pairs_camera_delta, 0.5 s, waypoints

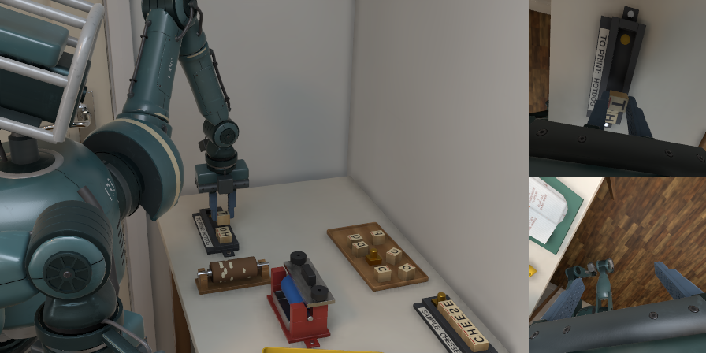R -149 245 657, 0 91 42, -43 38 -82, 110. L -94 81 1649, -1 86 51, 97 -12 22, 27. Base. Camera 830, 0 -91 -42

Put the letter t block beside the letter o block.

R: position x=+0 y=+0 z=+0 | L: position x=-6 y=+13 z=+8 rotation rx=+0.0 ry=-0.5 rz=-0.2 grip=-5 | base forward=+0 left=+0 turn_left=+0.0
